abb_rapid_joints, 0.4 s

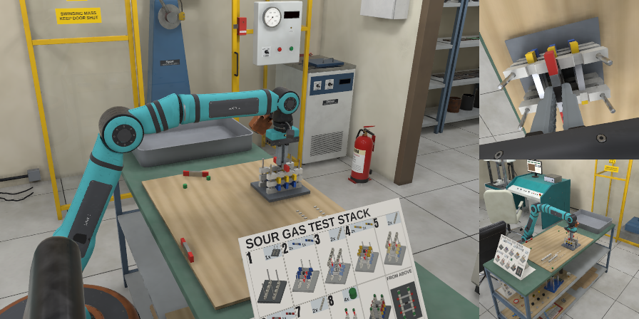R joints -46 20 71 0 89 -92, 617 578 129, 0 0 -100, -66 -75 0, 9. Base. Camera 1065 -829 758, -37 84 -39, 92 40 1
MoveAbsJ [-46.1,20.3,70.7,-0.1,88.8,-92.3], vmax, fine, tool0;
g_MoveTo 9.4;
Set_base [0.0,0.0,0.0];

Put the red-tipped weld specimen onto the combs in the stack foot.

MoveAbsJ [-46.2,20.3,71.5,-0.1,87.9,-92.2], vmax, fine, tool0;
g_MoveTo 0.5;
Set_base [0.2,-0.1,0.0];
